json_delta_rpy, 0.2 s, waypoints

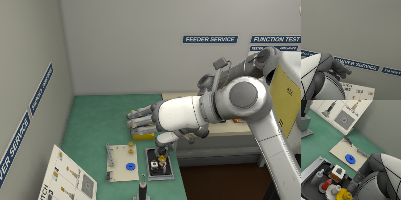R 527 -111 851, 5 0 -100, 99 13 5, 8, tips 16 33 134, 17 67 135, 7 48 70, -11 46 62. L 586 266 1394, 34 -66 -67, -90 -43 -3, 104, tips 9 10 133, 25 -112 135, 7 -113 135, -11 -113 131. Camera 600 762 1776, 0 -83 -56, -100 -2 4

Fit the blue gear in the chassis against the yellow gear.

{"right": {"position": {"x": 0.1, "y": 0.0, "z": 0.0}, "grip": 0.10, "thumb": {"thumb_x": -0.4, "thumb_y": -1.7, "thumb_z": -0.1}, "index": {"index_x": -0.3, "index_y": 2.7, "index_z": 0.0}, "middle": {"middle_x": 0.0, "middle_y": -0.5, "middle_z": 5.9}, "ring": {"ring_x": 0.0, "ring_y": -0.9, "ring_z": 6.0}}, "left": {"position": {"x": -0.1, "y": -0.1, "z": 0.1}, "rotation": {"roll": 0.0, "pitch": -0.1, "yaw": 0.0}}}
